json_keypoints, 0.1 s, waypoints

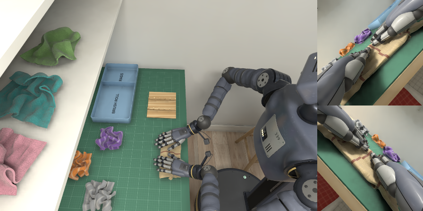R 463 -152 744, 36 14 -92, 87 31 39, 30, tips 55 104 74, 27 144 97, 5 153 102, -18 145 98, -39 121 88. L 462 -24 745, 36 -14 -92, -87 32 -39, 29, tips 56 -103 75, 26 -141 100, 4 -153 102, -18 -145 97, -40 -123 85. Base. Camera 513 447 1840, 3 -63 -78, -100 -4 0
{"right": {"points": [419.7, -168.8, 854.4, 441.7, -160.3, 734.1, 484.9, -144.7, 753.4], "thumb": [55.3, 103.7, 73.9], "index": [27.0, 143.5, 96.7], "middle": [4.6, 153.4, 102.2], "ring": [-17.7, 144.7, 97.8], "little": [-39.3, 120.6, 88.3]}, "left": {"points": [419.1, -8.2, 855.6, 441.3, -16.7, 735.5, 483.6, -32.1, 754.3], "thumb": [55.6, -103.4, 74.6], "index": [26.3, -141.1, 100.0], "middle": [4.0, -153.2, 102.2], "ring": [-17.6, -144.9, 96.9], "little": [-40.2, -122.7, 85.5]}, "base": [0.0, 0.0, 0.000]}

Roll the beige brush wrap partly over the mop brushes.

{"right": {"points": [431.1, -168.1, 852.2, 453.9, -159.6, 732.1, 496.6, -144.3, 751.4], "thumb": [55.2, 103.7, 73.9], "index": [26.9, 143.1, 96.9], "middle": [4.8, 152.8, 102.7], "ring": [-17.6, 144.8, 97.6], "little": [-40.3, 122.7, 85.2]}, "left": {"points": [433.0, -7.6, 853.7, 455.8, -16.3, 733.8, 497.0, -31.3, 752.1], "thumb": [55.8, -103.6, 75.0], "index": [26.4, -141.8, 98.3], "ring": [-17.4, -145.1, 97.7], "little": [-39.3, -121.7, 86.4]}, "base": [0.0, 0.0, -0.001]}
